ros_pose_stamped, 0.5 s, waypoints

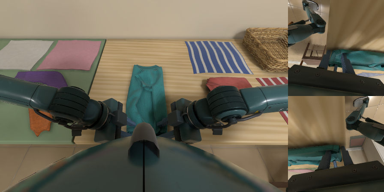R 283 -57 18, 8 54 -84, -99 -1 -11, 31. L 284 41 18, 10 -53 -84, 99 2 11, 33. Base. Head 0 52. Camera 104 0 424, 62 0 -79, 0 -100 0
right_pose: {position: {x: 0.2831, y: -0.0573, z: 0.0175}, orientation: {x: -0.691, y: 0.663, z: 0.165, w: 0.235}}
right_gripper: {position: 0.0311}
left_pose: {position: {x: 0.2840, y: 0.0407, z: 0.0177}, orientation: {x: 0.683, y: 0.674, z: -0.155, w: 0.234}}
left_gripper: {position: 0.0325}
base: {forward: 0.0000, left: 0.0000, turn_left: 0.000}
head: {pan: -0.001, tilt: 0.906}

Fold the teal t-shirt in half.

right_pose: {position: {x: 0.2884, y: -0.0572, z: 0.0153}, orientation: {x: -0.693, y: 0.660, z: 0.166, w: 0.236}}
right_gripper: {position: 0.0158}
left_pose: {position: {x: 0.2900, y: 0.0405, z: 0.0163}, orientation: {x: 0.683, y: 0.674, z: -0.153, w: 0.234}}
left_gripper: {position: 0.0161}
base: {forward: -0.0010, left: -0.0006, turn_left: -0.001}
head: {pan: 0.001, tilt: 0.906}
